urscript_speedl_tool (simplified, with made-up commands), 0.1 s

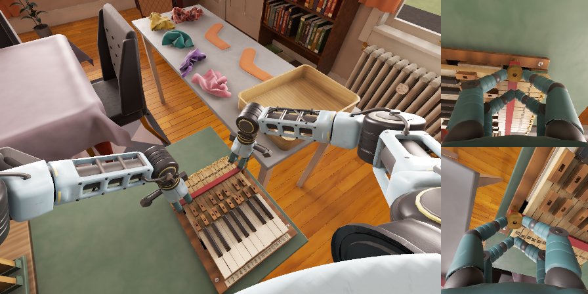R 70 646 434, -7 100 4, -52 0 -86, 19, tips 18 -17 130, 19 18 130, -19 4 126, -19 -6 127. L -128 646 286, 6 100 5, -63 0 78, 18, tips 18 17 130, 19 -17 130, -19 -4 126, -19 5 126. Base. Camera 729, 0 79 61, 100 0 0

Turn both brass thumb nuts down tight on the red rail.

right: speedl(in_tool([0.004, -0.042, -0.001, 0.10, 0.04, 1.76]), a=5)
right: rq_move(246)
right: set_thumb([-0.001, -0.010, 0.010])
right: set_index([0.000, 0.017, 0.017])
right: set_middle([0.000, 0.010, 0.011])
right: set_ring([0.000, 0.000, 0.000])
left: speedl(in_tool([0.001, -0.035, -0.001, 0.14, 0.00, 1.75]), a=5)
left: rq_move(247)
left: set_thumb([0.000, 0.000, 0.000])
left: set_index([0.000, 0.000, 0.000])
left: set_middle([0.000, 0.000, 0.000])
left: set_ring([0.000, 0.000, 0.000])
set_base([0.000, 0.000, 0.00])
